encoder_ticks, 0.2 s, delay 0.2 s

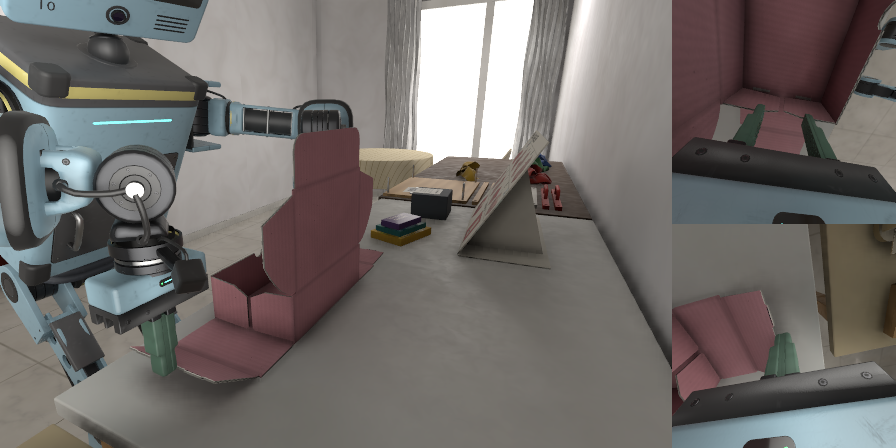R joints 115 49 -94 99 86 -85 51, 524 -276 53, -1 -1 -100, -2 -100 1, 0. L joints 112 30 -85 97 84 -93 -25, 518 122 85, 0 0 -100, -100 3 0, 53. Torso joints 383. Base. Camera 865 -516 331, -43 85 -30, 90 45 0
3358,2611,977,3174,3031,1086,2630,0,3321,2389,1085,3151,3007,995,1758,53,383,0,0,2048

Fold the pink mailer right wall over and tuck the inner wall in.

3337,2604,1027,3177,3090,1138,2627,0,3306,2387,1073,3148,2997,1007,1753,55,382,0,0,2048
